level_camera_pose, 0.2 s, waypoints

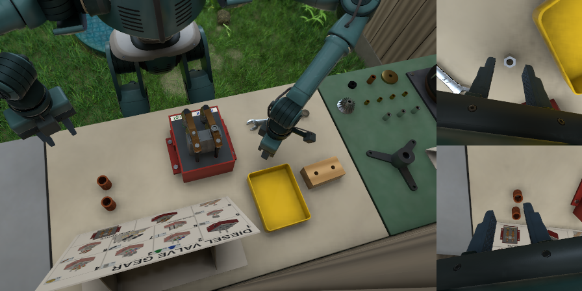R -319 642 322, -1 100 0, 82 1 58, 40. L 197 845 393, 0 100 0, -51 0 -86, 39. Base. Camera 881, 5 90 43, 100 -5 0
R420660331499600500582501558040 L549711348500600500449500414039 B500500500

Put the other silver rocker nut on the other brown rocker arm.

L549715348500600500467500405039
